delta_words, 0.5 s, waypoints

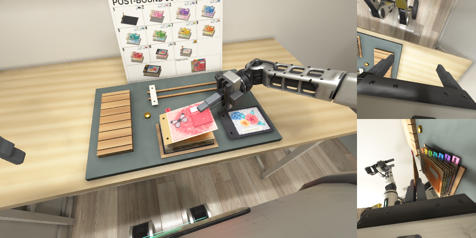R 69 361 295, -82 21 -53, 22 97 5, 4. L -324 247 88, 0 100 0, -96 0 -26, 110. Base. Head -15 54. Camera 1247, 0 81 58, 100 0 0

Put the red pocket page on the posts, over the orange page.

R left 1 down 16 tipaway 1 close 4 B500500500 E501500
